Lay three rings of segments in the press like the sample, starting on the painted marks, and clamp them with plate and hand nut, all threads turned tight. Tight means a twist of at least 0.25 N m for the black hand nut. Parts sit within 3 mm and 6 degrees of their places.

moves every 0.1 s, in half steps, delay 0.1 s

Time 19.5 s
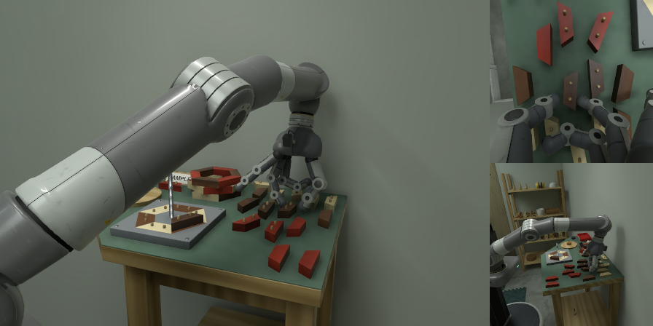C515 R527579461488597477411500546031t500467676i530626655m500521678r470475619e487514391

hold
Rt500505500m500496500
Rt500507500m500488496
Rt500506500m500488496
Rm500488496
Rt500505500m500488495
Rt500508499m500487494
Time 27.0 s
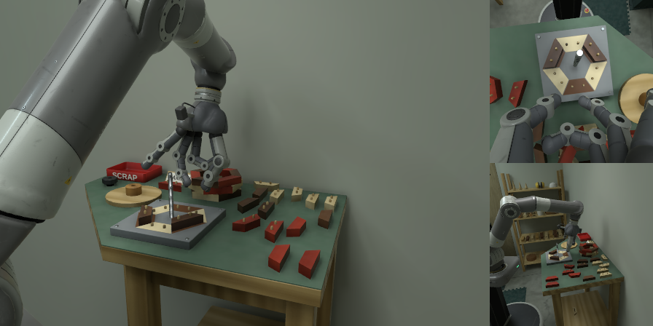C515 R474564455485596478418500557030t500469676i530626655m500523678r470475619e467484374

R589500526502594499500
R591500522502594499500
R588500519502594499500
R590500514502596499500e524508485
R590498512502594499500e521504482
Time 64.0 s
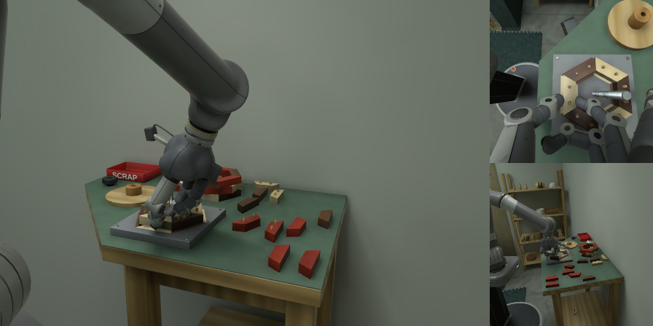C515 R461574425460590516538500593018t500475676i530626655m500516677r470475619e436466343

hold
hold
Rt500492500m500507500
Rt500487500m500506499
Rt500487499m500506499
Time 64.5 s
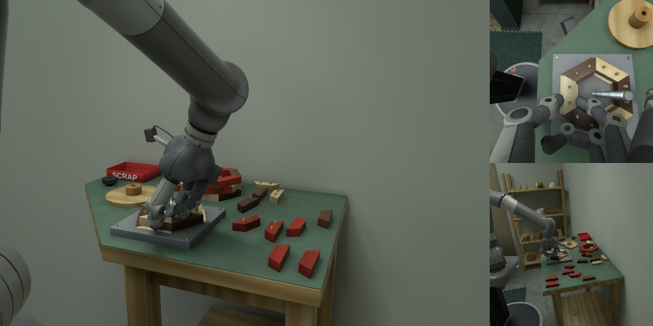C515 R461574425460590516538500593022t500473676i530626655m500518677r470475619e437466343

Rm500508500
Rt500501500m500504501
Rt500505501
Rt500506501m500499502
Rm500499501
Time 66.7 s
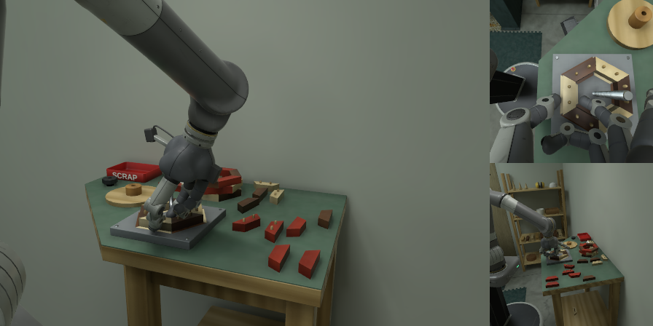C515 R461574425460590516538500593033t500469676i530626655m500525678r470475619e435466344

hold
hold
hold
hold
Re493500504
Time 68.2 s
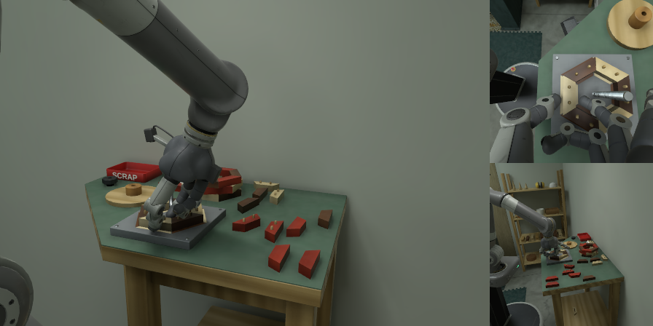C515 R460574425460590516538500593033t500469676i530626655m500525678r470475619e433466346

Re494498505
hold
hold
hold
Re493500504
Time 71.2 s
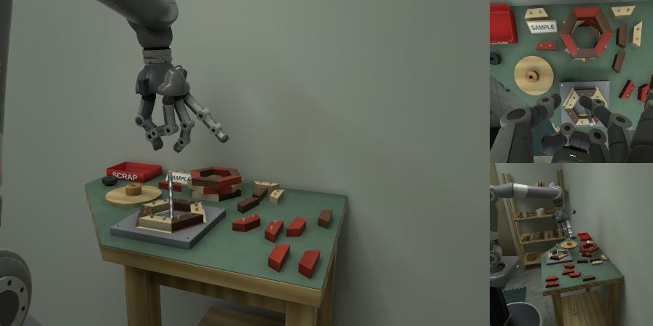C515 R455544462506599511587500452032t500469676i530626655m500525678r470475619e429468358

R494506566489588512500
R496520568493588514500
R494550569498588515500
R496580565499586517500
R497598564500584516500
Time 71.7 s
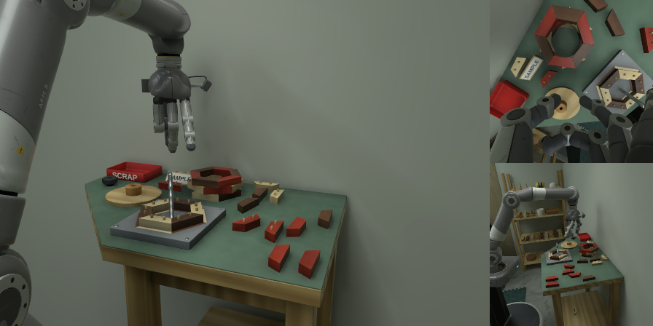C515 R453550481498600500521500402032t500469676i530626655m500525678r470475619e432480385

R496598556503578513500
R496572538506554510500
R499542520505530506500
R501516507
R501504502
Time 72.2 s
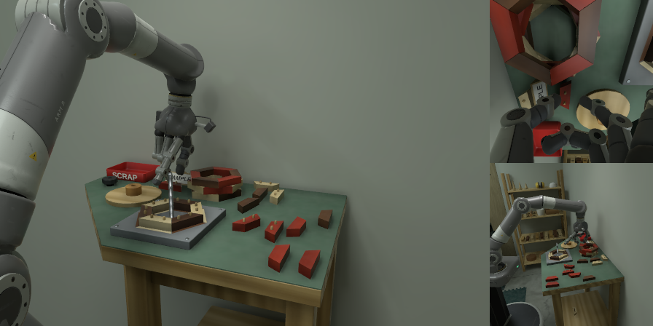C515 R452571494488599504462499407032t500469676i530626655m500525678r470475619e433488397

R502500499501500502500
hold
R500498500
R499484498
R502468499
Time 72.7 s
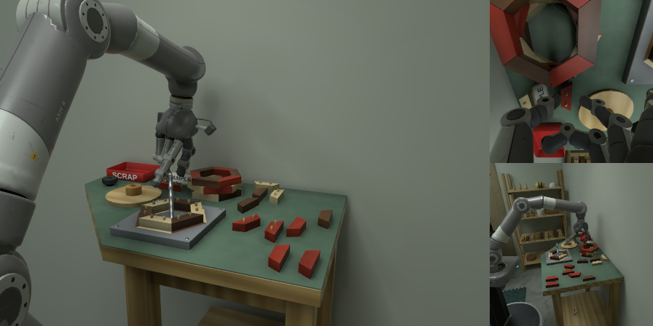C515 R452572494487599505461500408032t500469676i530626655m500525678r470475619e433488397

R513450497500492497500
R529442493499480496500
R559458483498458494500
R590482475498438491500
R608498472499426487500
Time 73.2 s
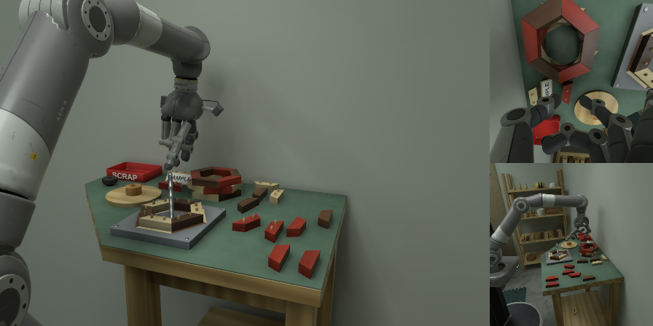C515 R459560492490599503477500403032t500469676i530626655m500525678r470475619e436488396

R614500469501422486500
R614500466504420486500
R619502465505418488500
R616504465507418486500
R614510466508420488500
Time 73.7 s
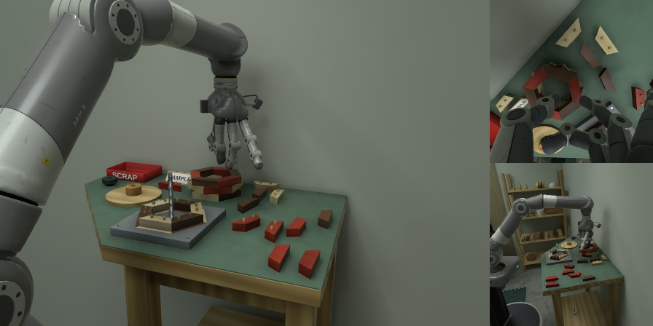C515 R491560483501600502550501413032t500469676i530626655m500525678r470475619e447488393

R610530468511424491500
R601552470512430492500
R569554479509450495500
R538540488506474498500
R514520495503490497500
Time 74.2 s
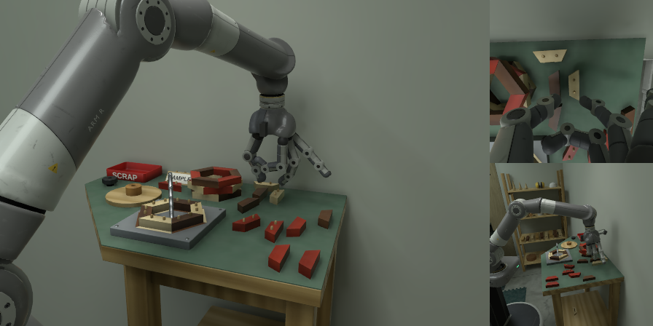C515 R518569476504599512593501463032t500469676i530626655m500525678r470475619e460488386

hold
R498498501500500500500
R498500501
hold
hold
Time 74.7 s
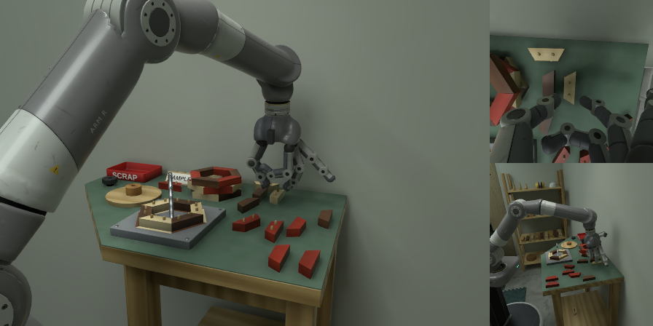C515 R520572475504599513594500467032t500469676i530626655m500525678r470475619e461488386

hold
R500506500
R500512500499500498500
R500516500
R500516500
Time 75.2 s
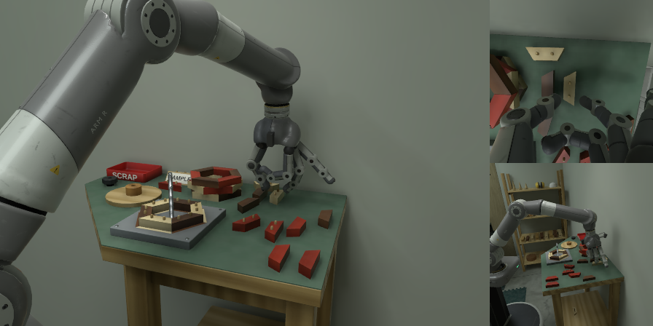C515 R520573475505599513594500467032t500469676i530626655m500525678r470475619e461488386

R500516500
R500516500
R500514500
R500512500
R500508500
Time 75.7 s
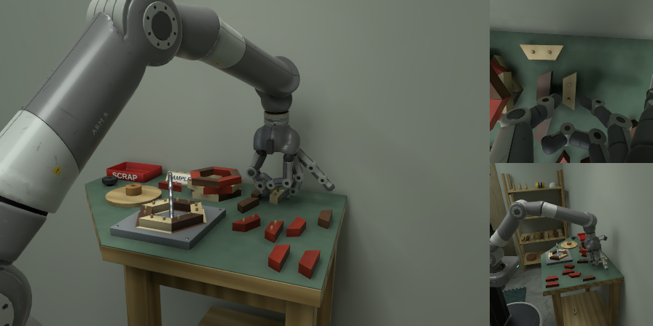C515 R520578475505599513594500467032t500469676i530626655m500525678r470475619e462489387

R500506500
hold
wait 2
Rt500504500m500488497
hold
Rm500489497
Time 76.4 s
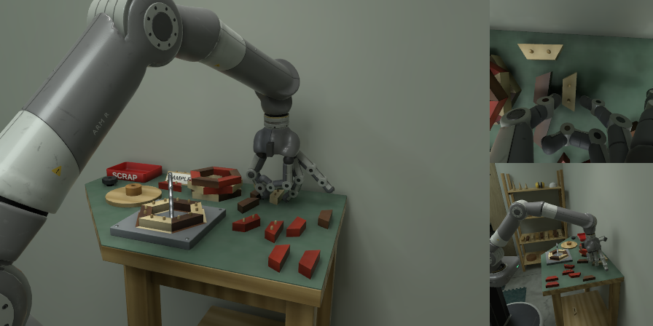C515 R520579475505599513594500467030t500470676i530626655m500523678r470475619e462489387

Rm500490497
Rt500504500m500489497
Rt500505499
Rt500508498
Rt500510497
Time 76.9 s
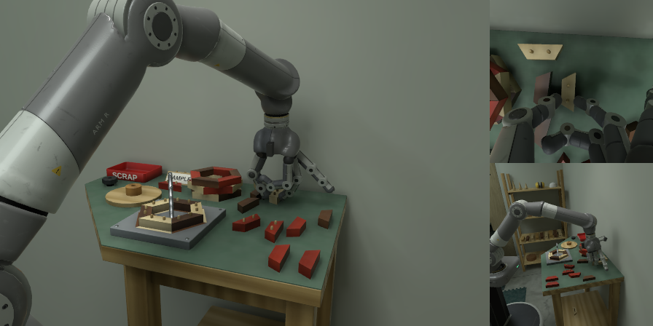C515 R520579475505599513594500467020t500471677i530626655m500514676r470475619e462489387

Rt500512496
Rt500513495
hold
hold
hold
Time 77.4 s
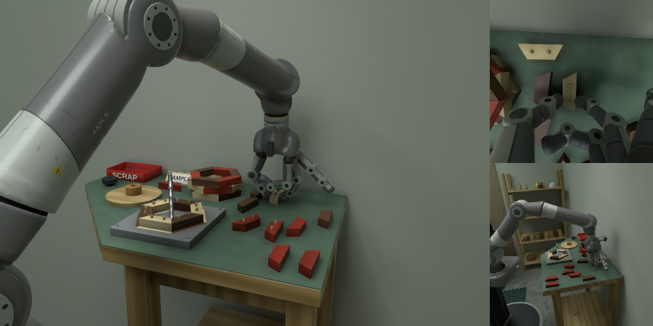C515 R520579475505599513594500467019t500474675i530626655m500516677r470475619e462489387

hold
R502502499
hold
hold
R502488499
R499468496
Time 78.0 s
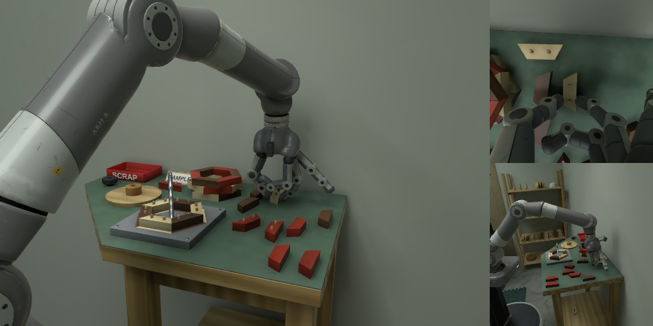C515 R520579475505599513594500467019t500475675i530626655m500516677r470475619e462489387

R491436489
R476410479
R451406453
R425420427
R412450412498502501500
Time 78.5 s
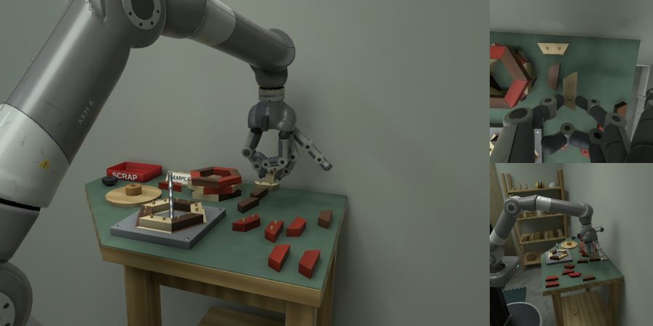C515 R515561470505599513594500467019t500475675i530626655m500517677r470475619e455482379

R407480406
R406498404
R404500406498500501500
R405500407
R409504412498502501500
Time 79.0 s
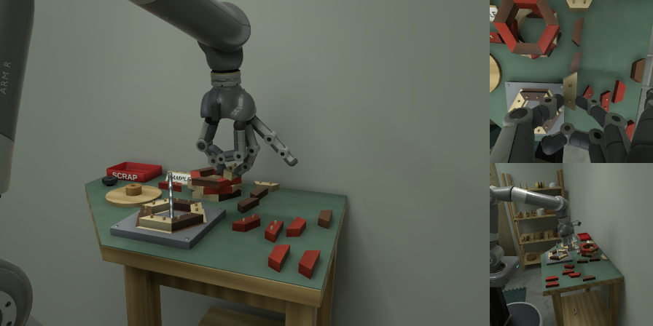C515 R490554444506599514594500466019t500475675i530626655m500517677r470475619e435467352

R429520432
R453534453
R477540477
R493532492
R500518500
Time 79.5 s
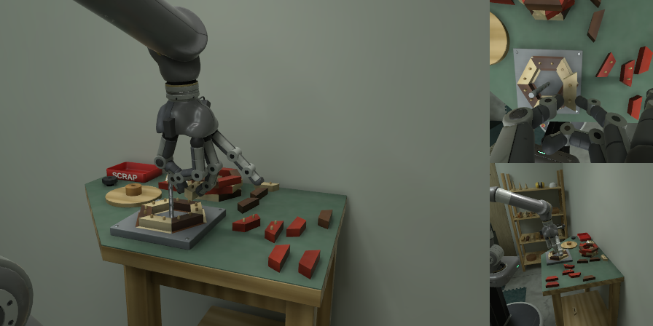C515 R474560428506599514594500465019t500475675i530626655m500517677r470475619e424465335

hold
hold
hold
R500510503
R498520504500502500500
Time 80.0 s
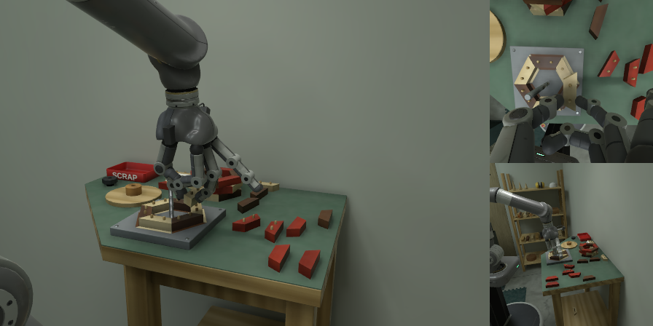C515 R473563428505599513594500465019t500475675i530626655m500517677r470475619e425465336

R498522504
R498520501
R500518500
R499514498
R500510500
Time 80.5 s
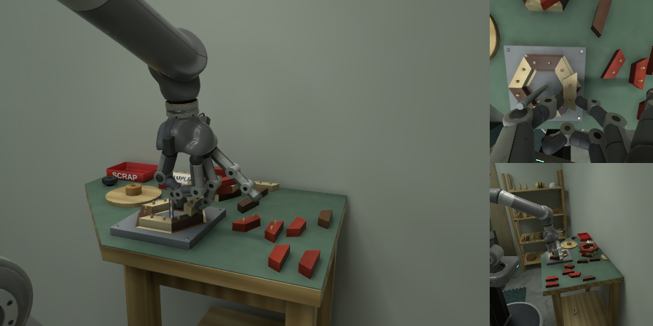C515 R473568429505599513593500464019t500475675i530626655m500517677r470475619e426465338

R500506500
R500504500
hold
hold
Rt500490500m500507500
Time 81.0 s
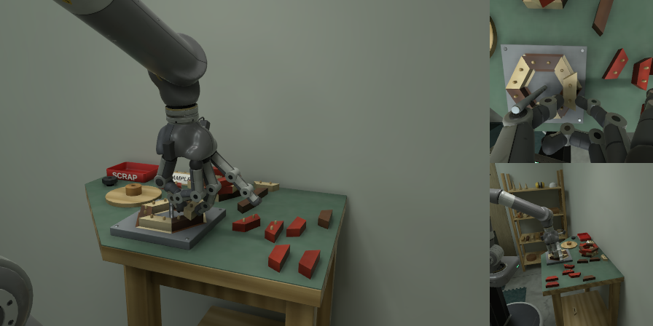C515 R473570429505599513593500464019t500475675i530626655m500517677r470475619e426465338

Rt500486500m500506499
Rt500487499m500506499
Rt500492500m500506500
Rt500501501m500502501
Rt500504501m500500501
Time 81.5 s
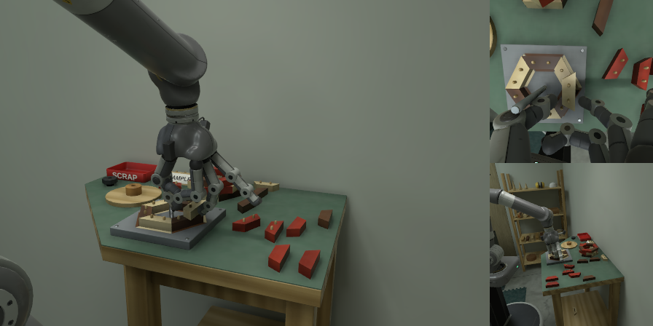C515 R473570429505599513593500464038t500462674i530626655m500524677r470475619e426465338

Rt500505501
hold
hold
hold
hold
R500486500
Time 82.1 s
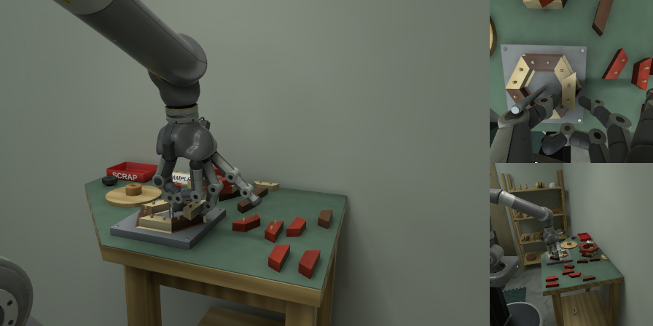C515 R473570429505599513593500464033t500467676i530626655m500523677r470475619e426465338

R500468500
R502454499501500502500
R509452498503498500500
R540468494510496496500
R571490491517494493500
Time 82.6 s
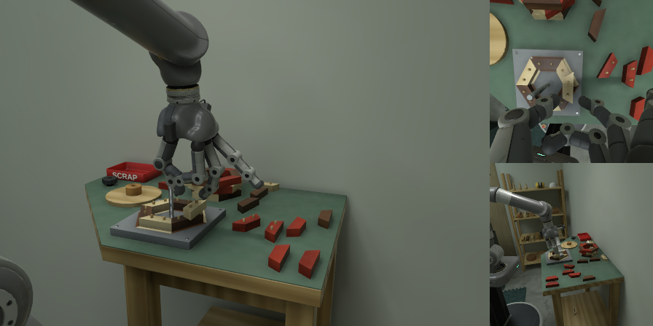C515 R475560429505599516594500466032t500467676i530626655m500523677r470475619e425465335

R604502486514496495500
R626510483507498499500
R631534486503500500500
R620554488
R584552490
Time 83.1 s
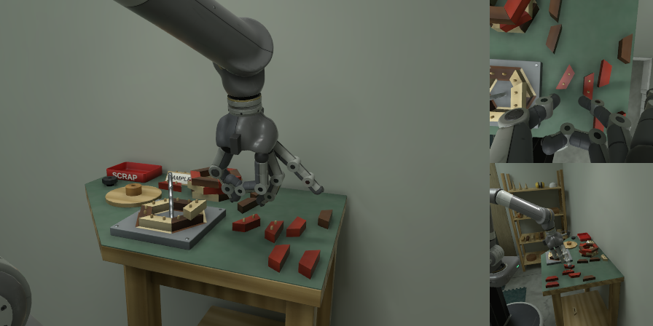C515 R506565425507597524595501468032t500467676i530626655m500523677r470475619e432465342

R546540495
R516520497
R503506500
hold
hold
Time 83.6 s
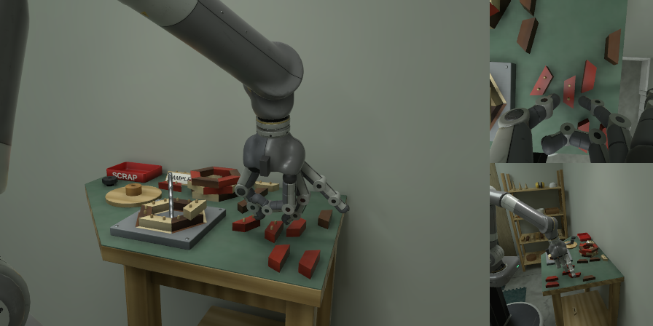C515 R515572424507597524595501468032t500467676i530626655m500523677r470475619e439467349

hold
R500500500
R500504500
R499512498500502497500
R499520498
R499524498
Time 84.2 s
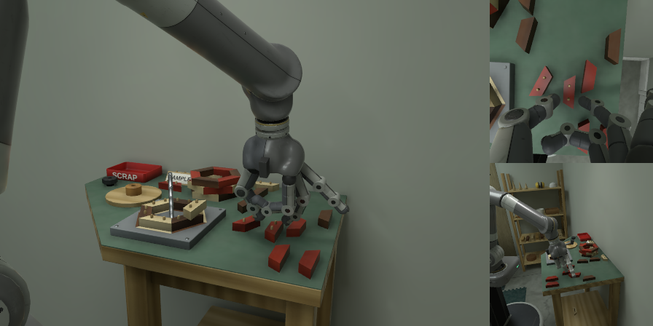C515 R515573424508597524594500467032t500467676i530626655m500523677r470475619e439467349

R500524500
R500520500
R500514500
R500508500
R500504500
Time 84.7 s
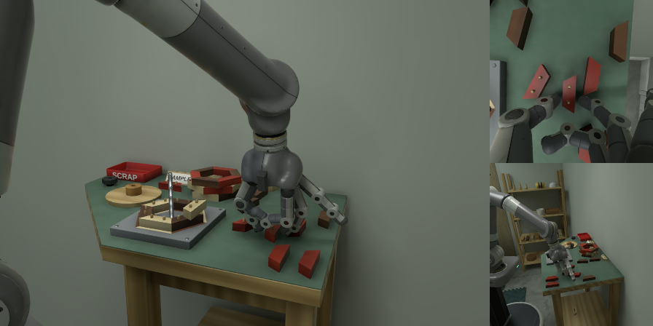C515 R515579424509597524594500467032t500467676i530626655m500523677r470475619e441468351

hold
hold
hold
Rt500506500m500489497
hold
Rm500489497
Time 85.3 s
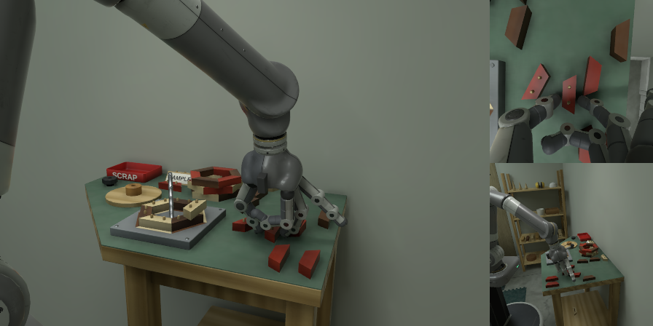C515 R515579424509597524594500467026t500469676i530626655m500519676r470475619e441468351

Rt500503500m500490498
Rt500505500m500490498
Rt500507500
Rt500510499
Rt500512498
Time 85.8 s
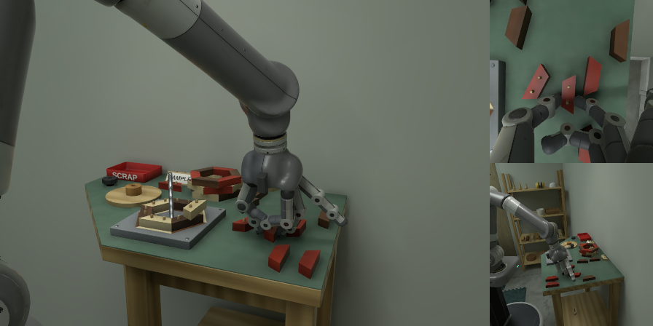C515 R515579424509597524594500467019t500471677i530626655m500514677r470475619e441468351

Rt500513497
Rt500513496
hold
hold
R502486499
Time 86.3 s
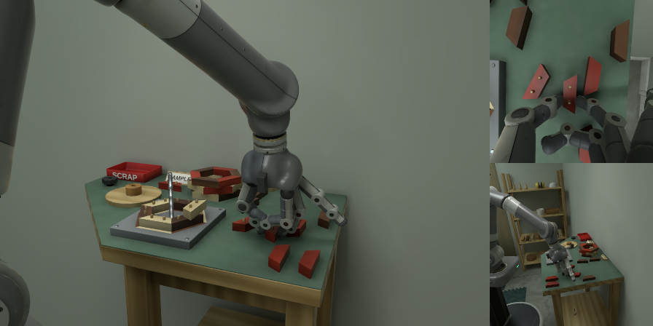C515 R515579424509597524594500467019t500474677i530626655m500516677r470475619e441468351

R500466500500498500500
R490438506500492500500
R475420514500480500500
R444428530500458500500
R418448546500436500500
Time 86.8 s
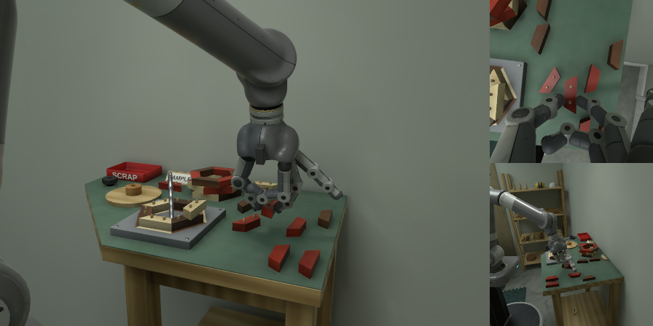C515 R511564426506596525598499478019t500476676i530626655m500518678r470475619e437467347

R400474556498422501500
R395492560498416501500
R400506559500418503500
R407512552501426502500
R434514537501448502500
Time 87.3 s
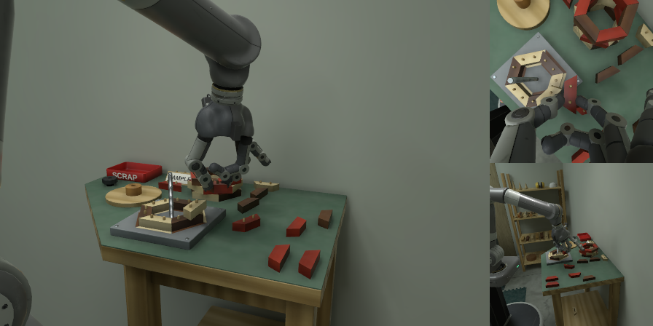C515 R483560441488597522587499550019t500476676i530626655m500518678r470475619e435467348

R463512522501472502500
R485508508500490503500
hold
R500500500500500500500
hold
hold
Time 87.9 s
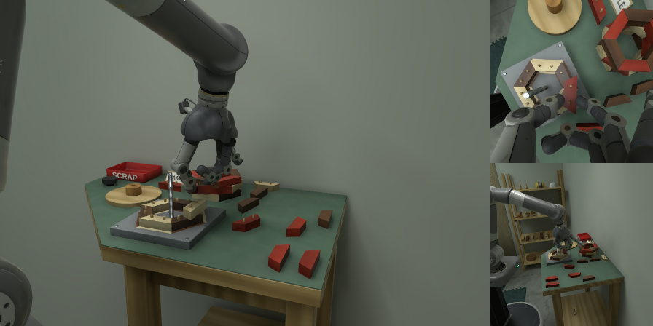C515 R476563445483597519575500566019t500476676i530626655m500518678r470475619e436467352

R501508502501504502500
R500516503500506500500
R497518500500504500500
R495516497
R495512494
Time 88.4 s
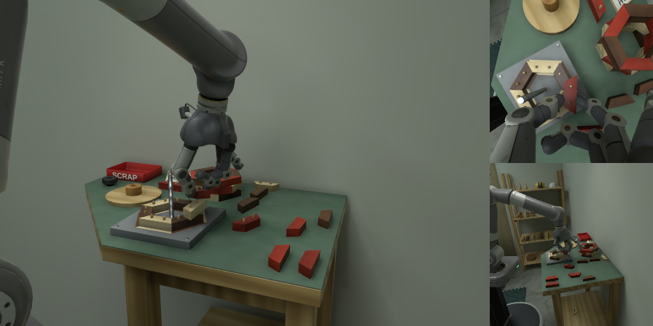C515 R475566445483597520577500564019t500476676i530626655m500518678r470475619e436467353

R493508495
R493506495
R496506495
R499508498
R500510500
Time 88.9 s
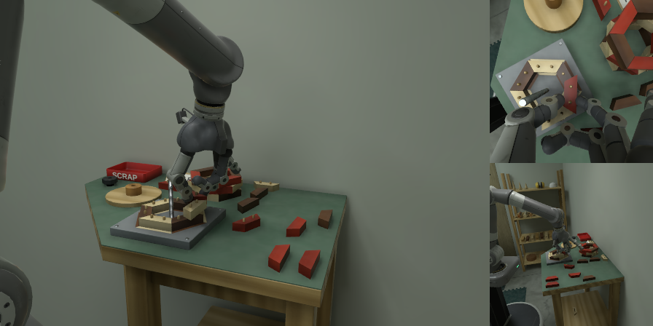C515 R474568444483596520577500564019t500476676i530626655m500518678r470475619e436467352

R501510502
R503506500
R502504499
hold
hold
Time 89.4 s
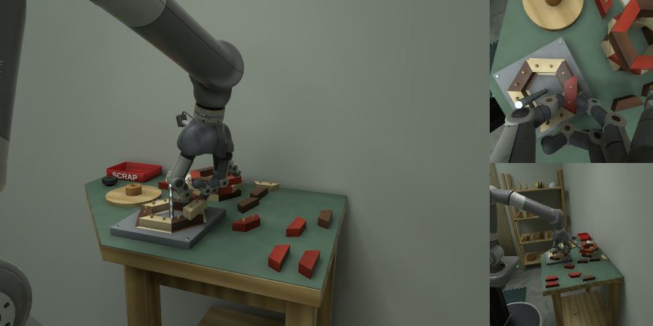C515 R474570444483596520577500564019t500476676i530626655m500518678r470475619e436467352

Rt500490500m500505500
Rt500487499m500508500
hold
Rt500490499m500505500
Rt500499500m500500501
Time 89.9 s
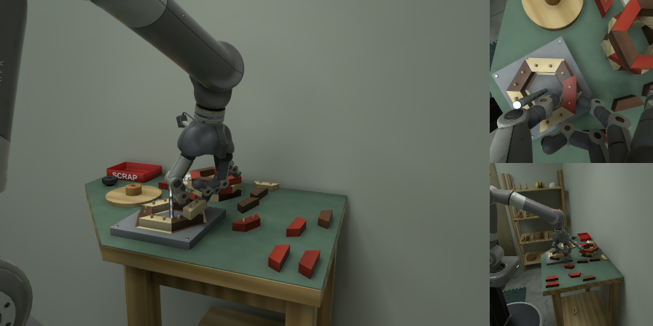C515 R474570444483597520577500564036t500465675i530626655m500524678r470475619e436467352

Rt500503501m500498500
hold
hold
Rt500502500
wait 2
R500484500
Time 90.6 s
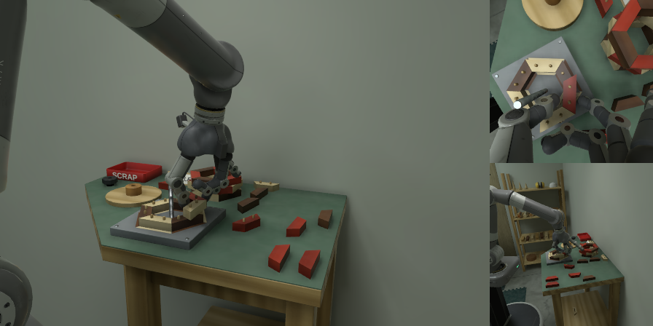C515 R474570444483597520577500564033t500467676i530626655m500523678r470475619e436467352

R500464500
R498438501500502500500
R497420508500504500500
R491424532501512502500
R482442561503522503500
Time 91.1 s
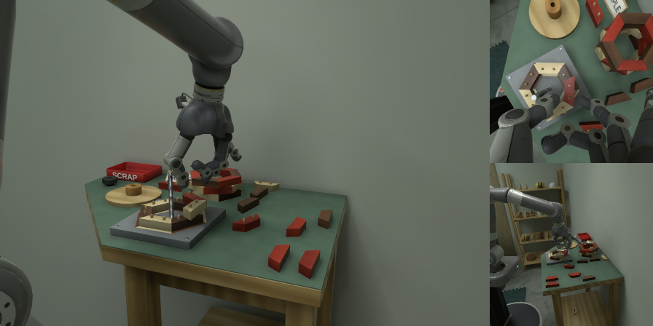C515 R474557445484596521578500562033t500467676i530626655m500523678r470475619e434467349

R473472590504532505500
R467492608505540503500
R463500615507544502500
R463502615510544502500
R463502615511544501500
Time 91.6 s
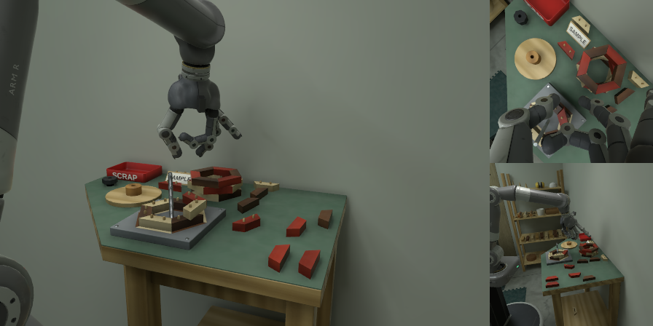C515 R466549470489595528594500535033t500467676i530626655m500523678r470475619e436469360

R464508617511546501500
R462532618510546499500
R464558617510544499500
R464580614510542499500
R468590603510538496500
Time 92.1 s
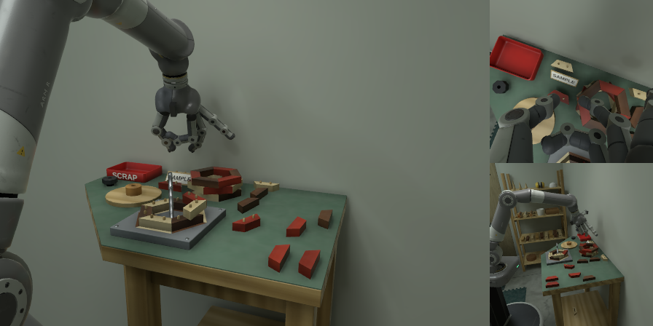C515 R457556502503593537600500493033t500467676i530626655m500523678r470475619e435477380

R477574571509526498500
R486546539507514499500
R499520514504508499500
R501506504
R500502500
